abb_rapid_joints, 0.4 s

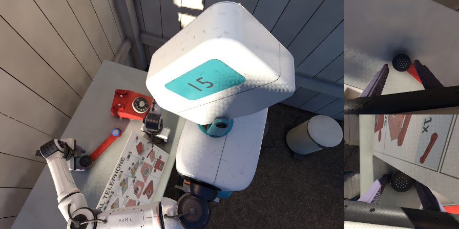R joints 58 17 -93 114 57 -91 9, 282 -11 16, 0 0 -100, 100 -2 0, 77. L joints 82 30 -95 66 -93 79 -115, 575 220 77, 0 0 -100, 48 -88 0, 72. Torso joints 393. Base. Camera 114 216 1058, 13 -34 -93, -95 -33 -1
T_ROB_R: MoveAbsJ [58.4,16.8,-93.3,114.3,57.3,-91.1,9.0], vmax, fine, tool0;
T_ROB_R: g_MoveTo 77.1;
T_ROB_L: MoveAbsJ [81.6,29.9,-95.0,65.7,-92.9,78.5,-114.8], vmax, fine, tool0;
T_ROB_L: g_MoveTo 72.2;
Set_torso [393.2];
Set_base [0.0,0.0,0.0];

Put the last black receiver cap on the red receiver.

T_ROB_R: MoveAbsJ [58.4,16.7,-93.3,114.2,57.3,-91.2,9.1], vmax, fine, tool0;
T_ROB_R: g_MoveTo 46.7;
